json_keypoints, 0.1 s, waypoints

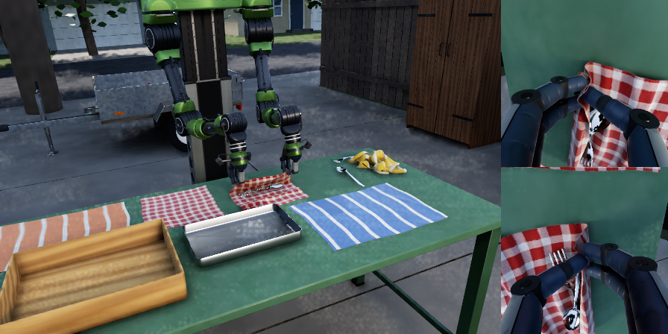R 537 -87 65, -35 0 -94, -94 -1 35, 0, tips 0 -5 142, 12 6 145, -12 6 144. L 539 135 60, -35 0 -94, 94 5 -35, 0, tips 0 6 142, 12 -6 145, -12 -6 144. Base. Camera 1787 -504 673, -86 33 -39, 38 93 -5
{"right": {"points": [578.9, -86.4, 177.4, 546.8, -86.6, 61.3, 528.0, -86.7, 68.2], "thumb": [0.0, -5.2, 142.5], "index": [11.5, 6.3, 144.8], "middle": [-11.5, 6.0, 144.4]}, "left": {"points": [580.8, 134.6, 172.6, 548.6, 135.1, 56.6, 529.9, 134.2, 63.5], "thumb": [0.0, 5.7, 142.1], "index": [11.5, -6.4, 144.6], "middle": [-11.5, -5.9, 144.1]}, "base": [0.0, 0.0, 0.000]}

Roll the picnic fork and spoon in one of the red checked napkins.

{"right": {"points": [607.0, -87.7, 167.6, 565.4, -87.8, 54.6, 547.3, -87.9, 63.0], "thumb": [0.0, 2.5, 138.3], "index": [11.5, -1.1, 141.6], "middle": [-11.5, -0.3, 141.5]}, "left": {"points": [606.6, 134.1, 165.0, 565.4, 134.7, 51.9, 547.3, 133.6, 60.2], "thumb": [0.0, 0.0, 139.6], "index": [11.5, -0.5, 142.3], "middle": [-11.5, -1.1, 142.0]}}
